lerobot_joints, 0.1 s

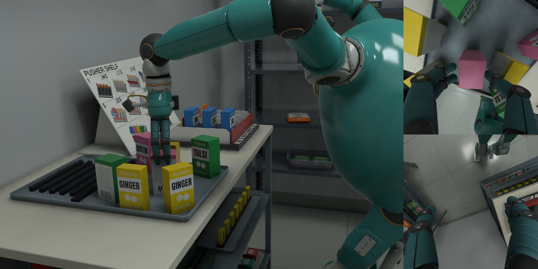R joints 114 83 -53 131 125 -103 -9, 310 -206 247, 0 -1 -100, 0 100 -1, 126, tips 0 -75 146, 12 74 147, -12 74 147. L joints 88 130 -87 103 -69 75 -59, 283 606 103, -1 0 -100, 65 -76 -1, 50, tips 0 34 145, 12 -34 147, -12 -33 147. Torso joints 439. Base. Camera -387 1252 400, 63 -73 -27, -77 -64 -4
{"right_j1.pos": 113.5, "right_j2.pos": 83.3, "right_j3.pos": -52.9, "right_j4.pos": 131.1, "right_j5.pos": 125.3, "right_j6.pos": -102.9, "right_j7.pos": -9.4, "right_grip.pos": 100, "right_thumb_x.pos": 0.0, "right_thumb_y.pos": -74.9, "right_thumb_z.pos": 145.6, "right_index_x.pos": 11.5, "right_index_y.pos": 73.6, "right_index_z.pos": 146.7, "right_middle_x.pos": -11.5, "right_middle_y.pos": 73.6, "right_middle_z.pos": 146.7, "left_j1.pos": 87.6, "left_j2.pos": 129.6, "left_j3.pos": -87.2, "left_j4.pos": 102.9, "left_j5.pos": -69.4, "left_j6.pos": 75.3, "left_j7.pos": -58.6, "left_grip.pos": 40, "left_thumb_x.pos": 0.0, "left_thumb_y.pos": 33.5, "left_thumb_z.pos": 145.4, "left_index_x.pos": 11.5, "left_index_y.pos": -34.0, "left_index_z.pos": 147.1, "left_middle_x.pos": -11.5, "left_middle_y.pos": -33.3, "left_middle_z.pos": 146.7, "t1.pos": 438.6, "forward.pos": 0.0, "left.pos": 0.0, "turn_left.pos": 0.0}

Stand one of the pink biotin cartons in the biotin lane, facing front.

{"right_j1.pos": 113.5, "right_j2.pos": 83.3, "right_j3.pos": -52.9, "right_j4.pos": 131.1, "right_j5.pos": 125.3, "right_j6.pos": -102.9, "right_j7.pos": -9.4, "right_grip.pos": 100, "right_thumb_x.pos": 0.0, "right_thumb_y.pos": -74.9, "right_thumb_z.pos": 145.6, "right_index_x.pos": 11.5, "right_index_y.pos": 73.6, "right_index_z.pos": 146.8, "right_middle_x.pos": -11.5, "right_middle_y.pos": 73.6, "right_middle_z.pos": 146.8, "left_j1.pos": 87.5, "left_j2.pos": 129.5, "left_j3.pos": -87.4, "left_j4.pos": 103.0, "left_j5.pos": -69.4, "left_j6.pos": 74.9, "left_j7.pos": -58.6, "left_grip.pos": 32, "left_thumb_x.pos": 0.0, "left_thumb_y.pos": 28.6, "left_thumb_z.pos": 145.4, "left_index_x.pos": 11.5, "left_index_y.pos": -28.0, "left_index_z.pos": 147.1, "left_middle_x.pos": -11.5, "left_middle_y.pos": -28.3, "left_middle_z.pos": 146.7, "t1.pos": 438.6, "forward.pos": -0.1, "left.pos": 0.2, "turn_left.pos": 0.0}
